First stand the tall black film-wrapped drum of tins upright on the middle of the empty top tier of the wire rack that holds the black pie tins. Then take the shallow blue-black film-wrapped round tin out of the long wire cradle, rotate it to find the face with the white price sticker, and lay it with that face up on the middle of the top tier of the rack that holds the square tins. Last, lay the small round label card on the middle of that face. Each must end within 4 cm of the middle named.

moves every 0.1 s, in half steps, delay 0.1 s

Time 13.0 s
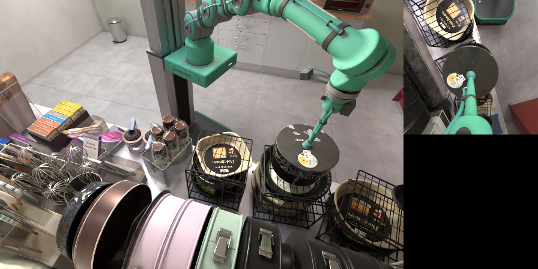C550 R584634349500600500548500588040e538552433

R499498502
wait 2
R497492503
R495482506
R491468508
R482454509
R468452504497498500500
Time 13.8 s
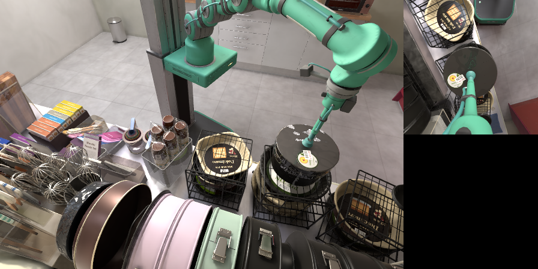C550 R582629350500600500548500588040e537548435

R451456496494498501500
R428466487493498502500
R402472473490496502500
R389474468490496502500
R384474464489496504500
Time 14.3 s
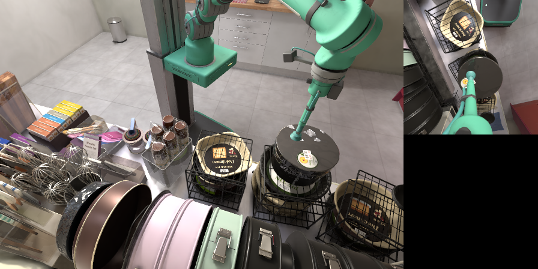C550 R564620345499600493546506589040e526537440

R384476464487496503500
R386476465487496503500
R385474467487496503500
R386474465488496505500
R384476464488496505500
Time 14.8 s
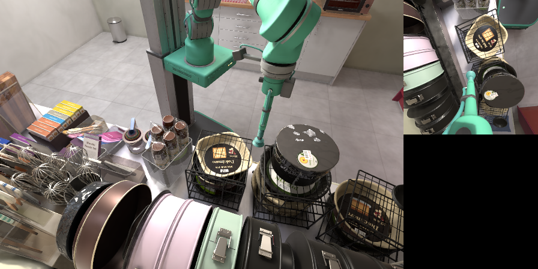C550 R532614335498598482542517589040e512530443

R386476465487496503500
R385476467487496503500
R385476467486496504500
R386478465487496503500
R385480467489496504500
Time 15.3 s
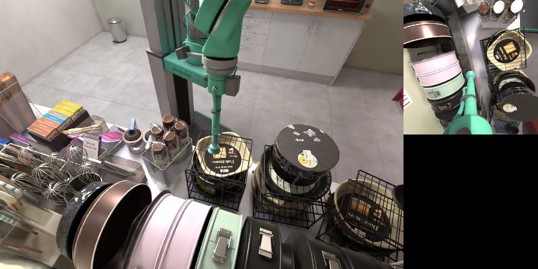C550 R501608326497596471538528588040e499528444

R385484469489496504500
R385486472487498503500
R383488475487498503500
R383492478489496504500
R385496479489496504500
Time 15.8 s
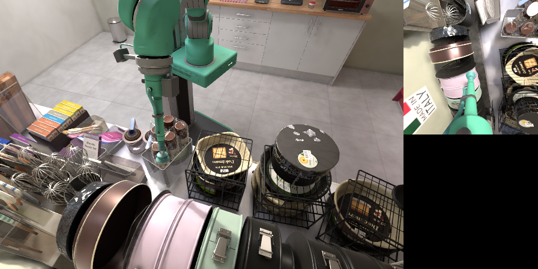C550 R469605317496592462534537586040e486531442

R388498482490498502500
R401500485493498502500
R420502490493498502500
R441502493493500502500
R461500496496500502500
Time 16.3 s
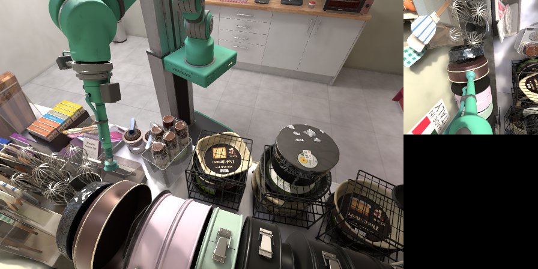C550 R442605313496589455532544584040e475536439

R478498498
R493496499499500502500
R499498502
hold
hold
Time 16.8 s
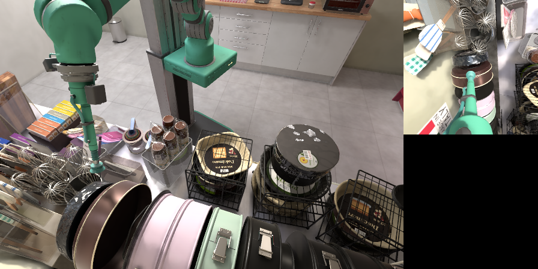C550 R438605312495589454531545584040e473537439

hold
hold
hold
R504496501
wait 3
R494502501500500500460
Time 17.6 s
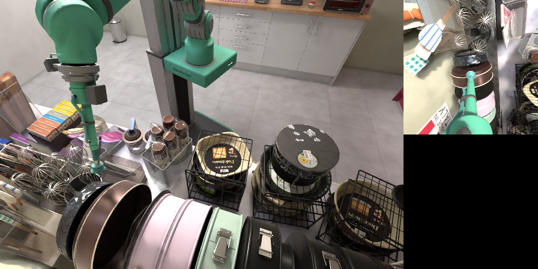C550 R438605312495589454531545584040e473537439

R486510498
R474522494
R466532490498498499500
R462536489
R465534489
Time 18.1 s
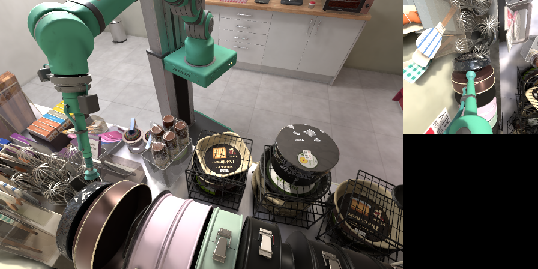C550 R431612310496589454531545584000e469542435

R478530489
R486526491
R494524492
R498524490
R499522492
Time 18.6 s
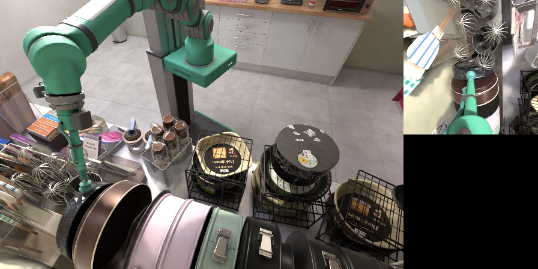C550 R427620307496589454531545584000e466549432

R501516493
R500508497
R501508496
hold
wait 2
R501506496502500501500
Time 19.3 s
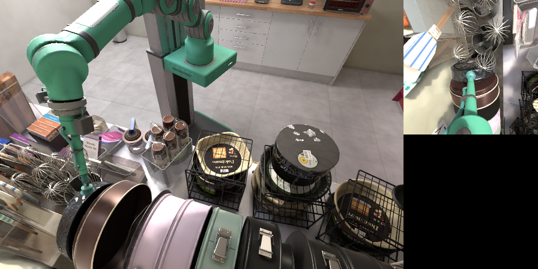C550 R427622307497588453531545584000e466550431

R504500498502500504500
R508492499
R512478502502502507500
R513466506502502510500
R516462506502502510500
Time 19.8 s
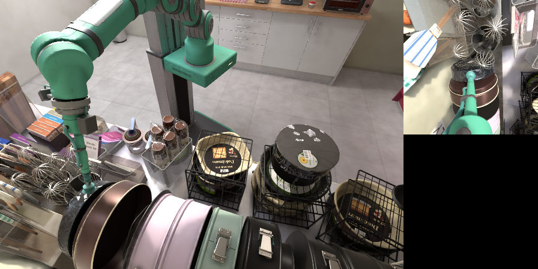C550 R429619308492589455529545584000e469547432

R513466506502502507500
R512464507501502506500
R511460509501502506500
R513458513501500506500
R512454517
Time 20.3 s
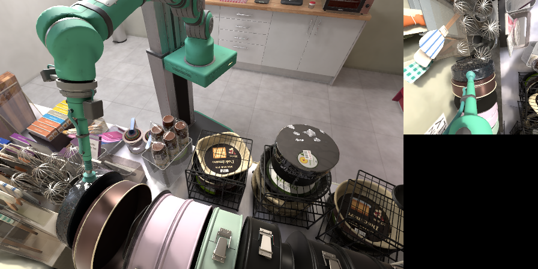C550 R432610311487589457528545585000e473541435

R512440523
R511434527500502503500
R513438531
R515446536
R512456536
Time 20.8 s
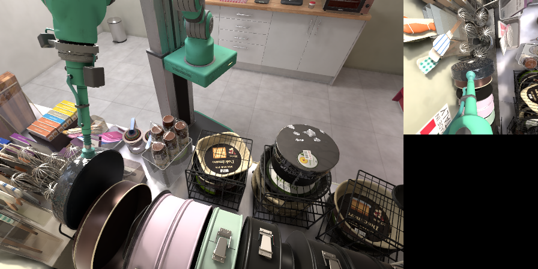C550 R436594319485589457528545585000e476531443

R510468532
R509480523500500500500
R508488515
R505494507
hold
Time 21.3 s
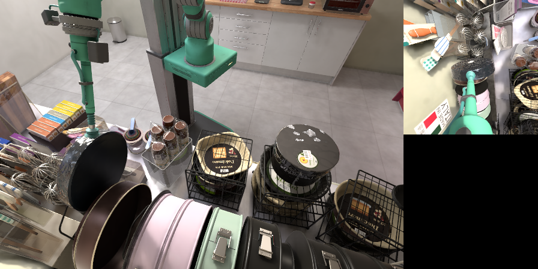C550 R438589326486589457528545585000e478525449

R500498497
hold
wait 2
R499498494
R498500493
R499500494
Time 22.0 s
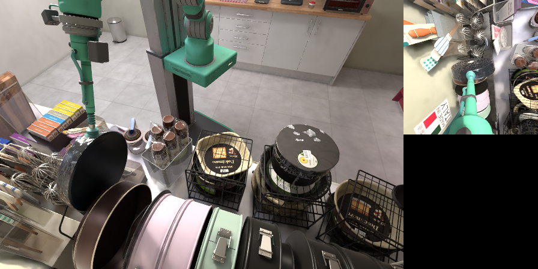C550 R437589325486589457528545585000e478526449

R501498496499500502500
hold
hold
R502498507
R506498518
R512496533
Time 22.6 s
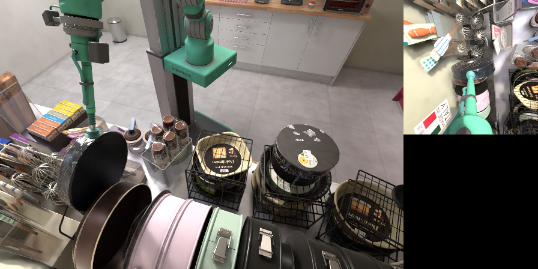C550 R438589327486589457528546585000e479524451

R517496545498500499500
R523496560500500497500
R526496571
R533496579501498498500
R539496582501496498500
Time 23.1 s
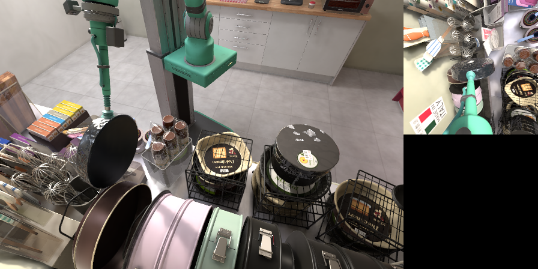C550 R444589345488589456528546584000e484513469

R539498575503490500500
R545500561505482504500
R551502542505476507500
R555500530505470509500
R557500519505462512500
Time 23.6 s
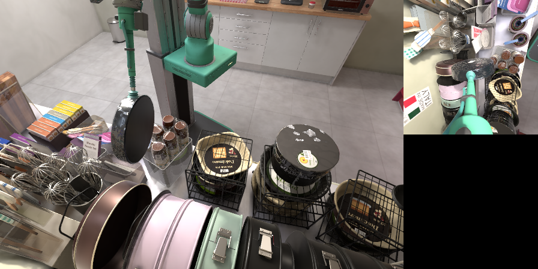C550 R457589361493590457510544589000e490507484

R560502509506458515500
R561502504504458517500
R564502504504456517500
R563502506506456515500
R561502504506456515500
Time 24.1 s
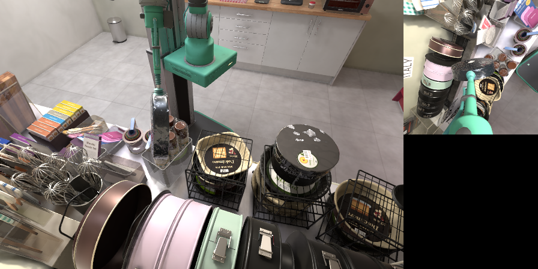C550 R474590363497591460467537587000e494507487

R561502504506456515500
R563502506504456517500
R564504504503456515500
R564508504503458515500
R564516504501460514500
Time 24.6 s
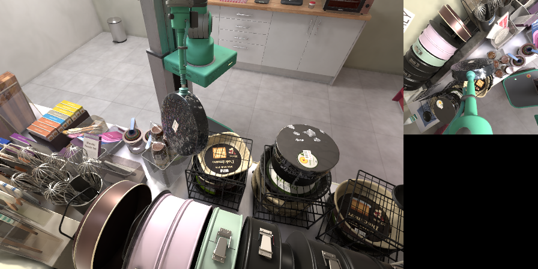C550 R491592365499593464430525567000e497506487

R566524503500464516500
R564528501498468514500
R564534498497470513500
R561540499495472512500
R559540497494474513500
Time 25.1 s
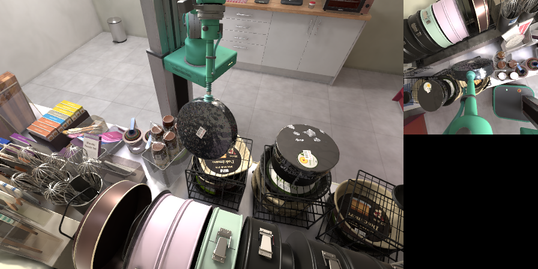C550 R508601366497593462410515542000e500507487

R552538497495478512500
R545532496495482509500
R531524497496488505500
R520514498497492503500
R510506498
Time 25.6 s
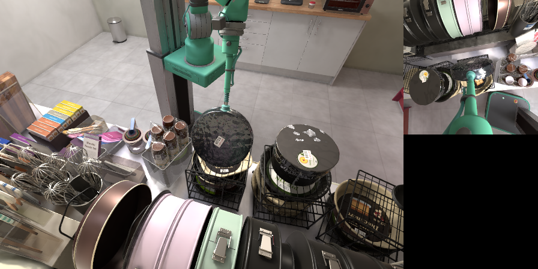C550 R519609366496591459404508528000e503508485

hold
R500496497497500500500
hold
R500498497
R498510499497498503500
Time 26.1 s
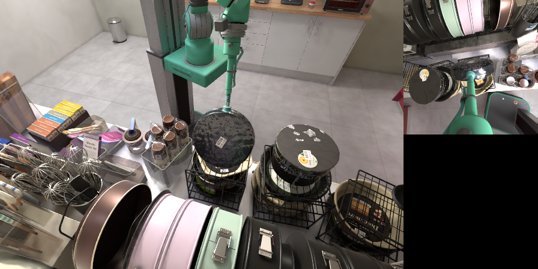C550 R519610366496591459404508527000e503508485

R500520500495496506500
R502526507491496508500
R504528517486496507500
R508526528484498507500
R510524535481500507500
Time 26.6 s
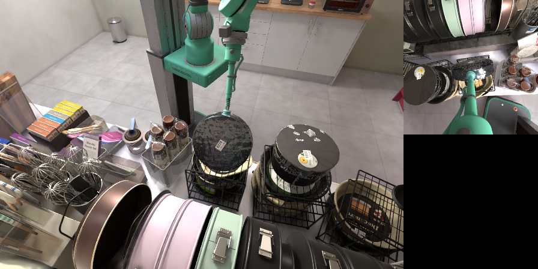C550 R520617369492586450403505524000e503508490

R512522536479500506500e495496540
R510522532481500505500
R509522526483500504500
R508522525485500506500
R505524522485500506500
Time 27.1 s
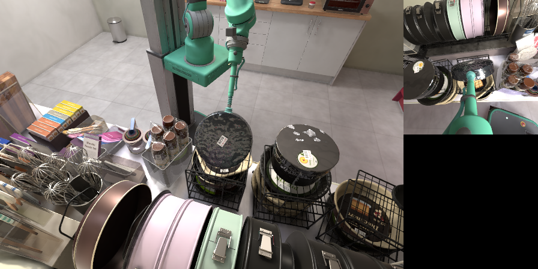C550 R523623378487575435403503523000e502510499

R505526519483500504500
R506526518483500504500
R506528515483500504500e498528509
R506534515481500505500
R506538515476500506500
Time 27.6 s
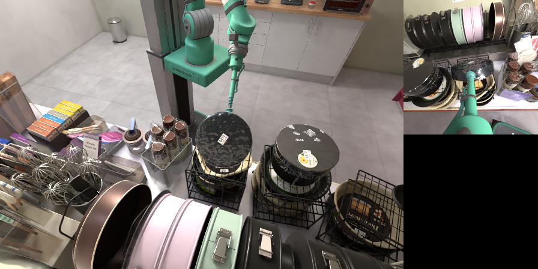C550 R524630384483561422403502523000e501519504

R506540515475500508500
R506546515472500508500
R505548512472498508500
R505544509476498506500e536548463
R503540505478498505500
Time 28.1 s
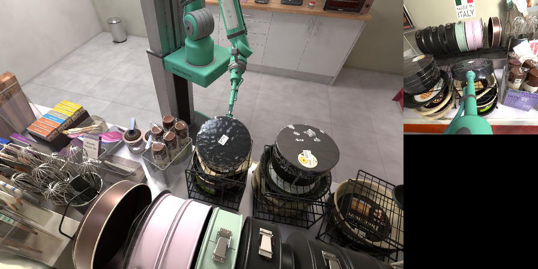C550 R526642388479536409402500522000e508533497

R503540503479500506500
R502536501482500506500
R502530501486500504500e543534461
R500526500490498502500e541526464
R500524500492498504500
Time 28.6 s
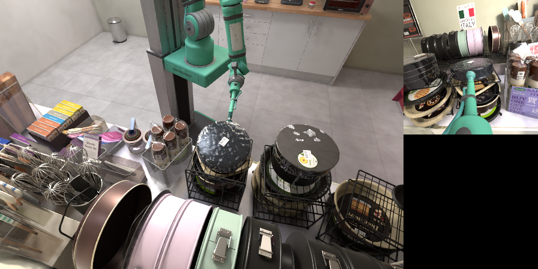C550 R526651390478519404402499522000e520546486

R502522501492500504500
R502520501490500502500e532530474
R502520501492500504500
R500520500493500502500e526526478
R500512500496500502500
